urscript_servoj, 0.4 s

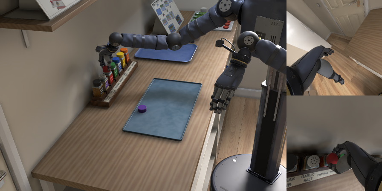R joints 31 45 18 56 -6 -82 57, 457 -753 1012, 0 0 -100, -7 -100 0, 36, tips 16 23 124, 23 74 125, 6 74 125, -10 43 56, -22 42 51. L joints 76 29 -63 107 48 -98 64, 565 84 1205, 0 0 -100, -100 0 0, 96, tips 15 12 123, 21 -106 124, 4 -106 125, -13 -107 122, -28 -104 102. Torso joints 847. Base. Camera 1422 618 1882, -56 -63 -54, -71 70 -7
servoj([0.5419, 0.7780, 0.3094, 0.9713, -0.0967, -1.4272, 0.9890]) # right
rq_move(159) # right
set_thumb([0.016, 0.023, 0.124]) # right
set_index([0.023, 0.074, 0.125]) # right
set_middle([0.006, 0.074, 0.125]) # right
set_ring([-0.010, 0.043, 0.056]) # right
set_little([-0.022, 0.042, 0.051]) # right
servoj([1.3292, 0.5080, -1.1061, 1.8642, 0.8358, -1.7162, 1.1159]) # left
rq_move(0) # left
set_thumb([0.015, 0.012, 0.123]) # left
set_index([0.021, -0.106, 0.124]) # left
set_middle([0.004, -0.106, 0.125]) # left
set_ring([-0.013, -0.107, 0.122]) # left
set_little([-0.028, -0.104, 0.102]) # left
set_torso([0.847])
set_base([0.000, 0.000, 0.0000])

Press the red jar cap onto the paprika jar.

servoj([0.5503, 0.7602, 0.2968, 0.8795, -0.1116, -1.3408, 1.0145]) # right
rq_move(200) # right
set_thumb([0.021, 0.066, 0.104]) # right
set_index([0.020, 0.049, 0.117]) # right
set_middle([0.005, 0.051, 0.116]) # right
set_little([-0.021, 0.042, 0.050]) # right
servoj([1.3323, 0.4951, -1.1112, 1.8499, 0.8323, -1.7164, 1.1145]) # left
set_base([0.000, 0.000, -0.0001])
